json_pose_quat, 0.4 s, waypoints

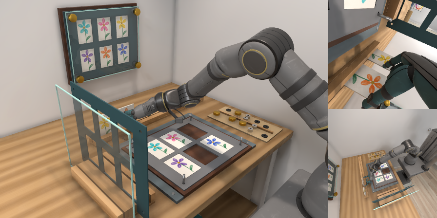R 670 102 76, 90 0 -44, -1 100 0, 54, tips 13 -6 105, 13 84 105, 5 36 62. Base. Camera 7 580 511, 64 -62 -45, -68 -73 2
{"arm": {"position": [0.670, 0.102, 0.076], "rotation": [0.529, -0.002, 0.848, 0.002], "gripper": 0.054, "thumb": [0.013, -0.006, 0.105], "index": [0.013, 0.084, 0.105], "middle": [0.005, 0.036, 0.062]}, "base": [0.000, 0.000, 0.000]}

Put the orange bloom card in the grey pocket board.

{"arm": {"position": [0.688, 0.103, 0.067]}}
